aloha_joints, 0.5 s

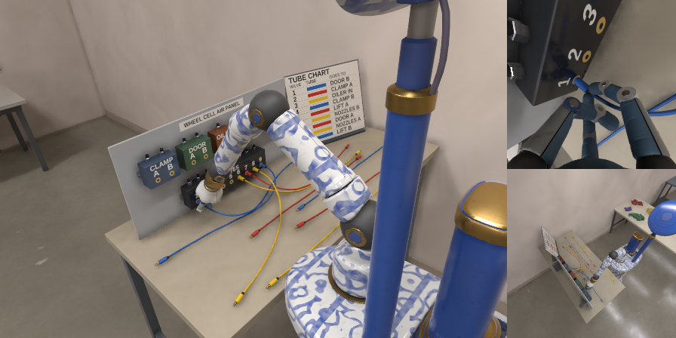R joints -6 43 -2 100 132 -4 56, 681 30 66, 57 -3 -82, -82 6 -57, 15, tips 0 28 102, 9 -1 143, -9 0 143. Torso joints 577. Base. Camera -231 572 814, 65 -57 -51, -70 -71 -9
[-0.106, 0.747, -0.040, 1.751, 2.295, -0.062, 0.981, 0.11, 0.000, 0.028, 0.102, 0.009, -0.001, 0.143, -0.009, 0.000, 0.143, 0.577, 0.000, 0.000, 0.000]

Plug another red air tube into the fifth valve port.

[-0.108, 0.742, -0.042, 1.759, 2.296, -0.062, 0.982, 0.24, 0.000, 0.028, 0.102, 0.021, 0.009, 0.145, -0.021, 0.010, 0.145, 0.577, 0.000, 0.000, 0.000]
